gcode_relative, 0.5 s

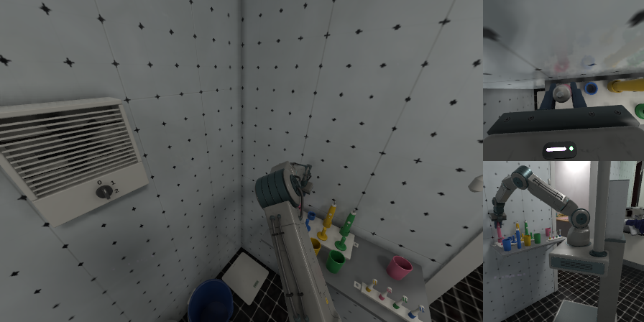R 750 -55 149, 43 -25 -87, -49 -87 0, 27. Base. Camera 14 164 735, 86 13 -48, 15 -99 0

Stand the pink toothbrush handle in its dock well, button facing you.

G91 G1 X1.9 Y-1.5 Z-28.4 A0.5 B0.1 C0.0 S18.1
